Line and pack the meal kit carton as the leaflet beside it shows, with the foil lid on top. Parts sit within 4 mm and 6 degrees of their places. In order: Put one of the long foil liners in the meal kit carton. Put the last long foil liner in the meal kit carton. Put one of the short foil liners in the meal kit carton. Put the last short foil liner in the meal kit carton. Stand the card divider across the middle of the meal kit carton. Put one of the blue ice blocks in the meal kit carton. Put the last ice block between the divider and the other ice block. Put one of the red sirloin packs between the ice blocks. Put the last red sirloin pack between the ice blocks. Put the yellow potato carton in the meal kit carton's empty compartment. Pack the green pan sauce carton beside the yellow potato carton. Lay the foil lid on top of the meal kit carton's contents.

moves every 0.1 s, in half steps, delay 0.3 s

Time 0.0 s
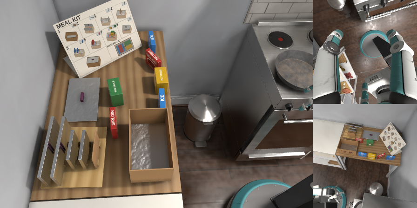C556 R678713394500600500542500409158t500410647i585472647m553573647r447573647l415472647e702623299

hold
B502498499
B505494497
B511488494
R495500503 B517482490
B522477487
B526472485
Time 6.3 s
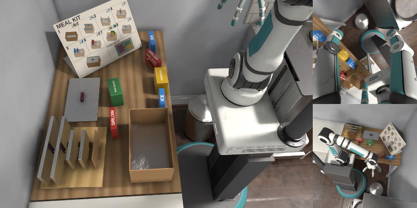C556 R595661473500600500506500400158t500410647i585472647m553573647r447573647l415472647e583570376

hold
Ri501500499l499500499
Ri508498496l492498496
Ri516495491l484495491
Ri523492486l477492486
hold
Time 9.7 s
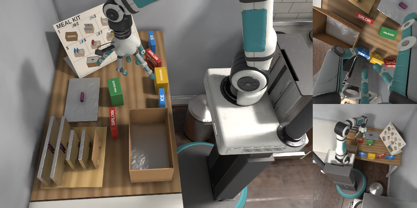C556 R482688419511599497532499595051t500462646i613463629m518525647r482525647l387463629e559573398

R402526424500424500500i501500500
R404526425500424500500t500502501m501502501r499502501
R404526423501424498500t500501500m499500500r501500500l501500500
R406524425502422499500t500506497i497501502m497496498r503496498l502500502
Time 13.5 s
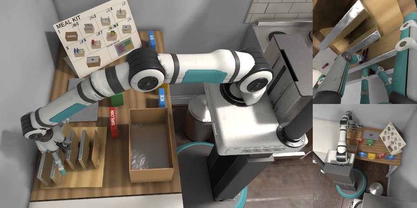C556 R412747364499598519400500497024t500481647i613463629m512517647r488516647l389464631e501638372

Rt500505497i499501501m498497497r502496497l499500499
Rt500510494i496501503m496494495r505493495l502500501
Rt500513493i493502506m495492494r506491494l505501504
Ri494502505l506502505
Ri494502505m496492496l505502504
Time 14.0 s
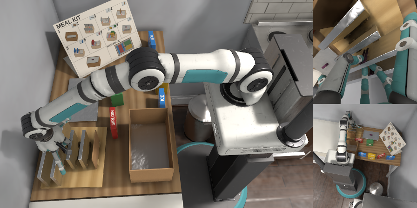C556 R412746364499598519400500497019t500483647i613463629m510515647r489514647l389464631e501637372

Ri494502505l503501502
Ri494502504l502501501
Ri494502504
Ri494502504r504491495
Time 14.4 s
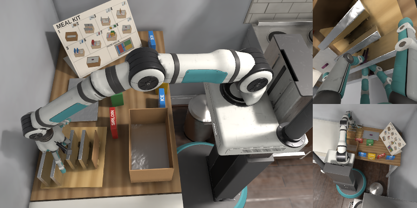C556 R412747364499598519400500497017t500484646i606465635m509514645r491514646l398467638e501637372

Ri493502504l497499498
R501492502
R501468502
R503442503i496502502m497492496
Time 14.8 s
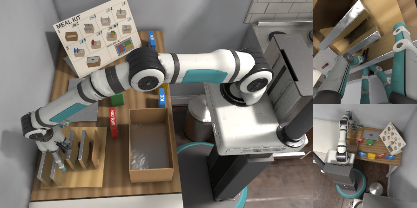C556 R412746364499598519400500497017t500484646i599468640m509514646r491514646l404469643e501637372

R503418503
R508404502
R518400503500502500500i498501501r504490495
R534404504501504498500
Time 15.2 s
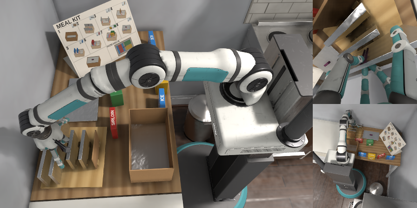C556 R412740364499598519400500497017t500484646i593470643m509514646r491514646l403469642e502633372

R558416507501506498500
R581432508500508500500
R600454509500510500500
R612472511500512500500
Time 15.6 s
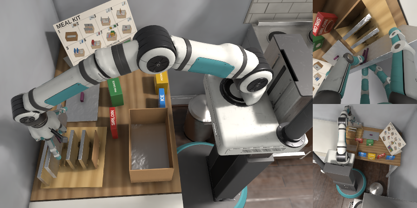C556 R416719364499598519400500498017t500484646i590471645m509514646r491514646l403469642e508617374

R615486512499512498500
R616490510499512498500
R616490510501512498500
R618490511501512498500
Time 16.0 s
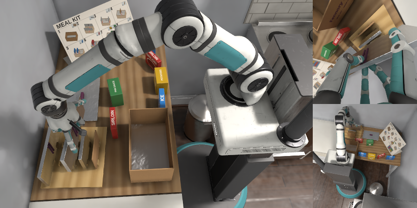C556 R436708366500598519400499506017t500484646i590471645m509514646r491514646l403469642e523596376

R618492511500512500500
R616492510500512500500
R616490510499512498500i499500500m498491496r503490495
R614492511499512498500
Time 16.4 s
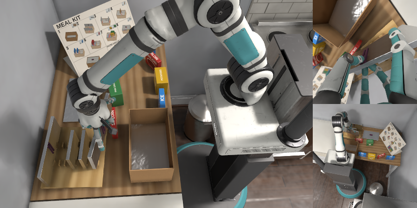C556 R462707368502598519401499515017t500484646i590471645m509514646r491514646l403469642e539583378

R603500510501510498500
R586510507501508498500
R553520506501506498500
R522528504
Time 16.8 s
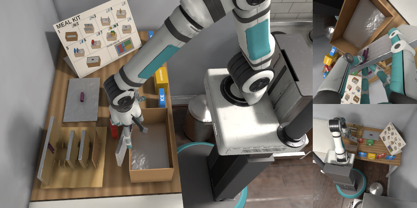C556 R488705370503598518403499524017t500484646i589471645m510513646r491514646l403469642e557574382

R505520504
hold
hold
hold
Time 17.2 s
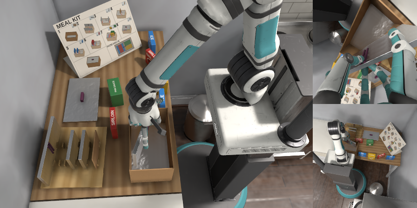C556 R501709371505598519404499528017t500484646i589471645m510513646r491514646l403468642e562572383

R503498503r502489495
hold
hold
R503516505498502499500
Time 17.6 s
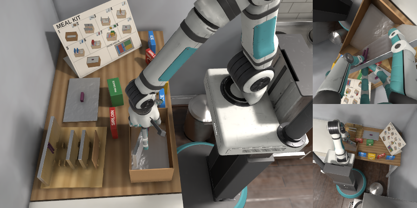C556 R501710371505598519404500528017t500484646i589471645m510513646r491514646l403468642e561573382

R503536505
R499548504499488502500
R495552503501472504500
R493554502500458506500
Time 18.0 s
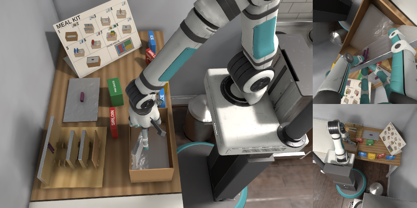C556 R501712371505598518404500528016t500484646i589471645m510513646r490513646l403468642e560573382

R493554502499454510500
R493550504499470516500
R493548504500488521500
R495544503499496518500
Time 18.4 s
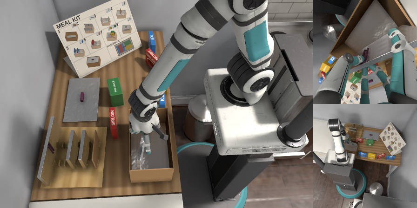C556 R499724371500598519400498509016t500484646i589471645m510513646r490513646l402468642e551576379

R496536501499500516500
R498528501500500515500
R498524499498500512500
R498524501498500512500
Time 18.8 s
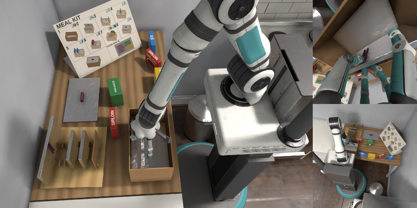C556 R497735372484597518401485495016t500484646i589471645m510513646r490513646l402468642e544581375

R497524503498500512500
R498522501498500512500
R498518499499500510500m499492496
R500514500
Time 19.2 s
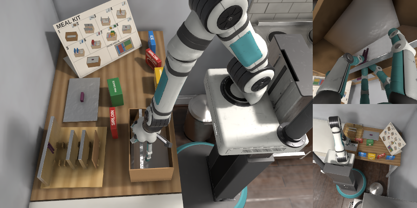C556 R496742371475595517403476495016t500484646i589471645m510513646r490513646l402468642e539584372

R501508502
R501502502
hold
hold
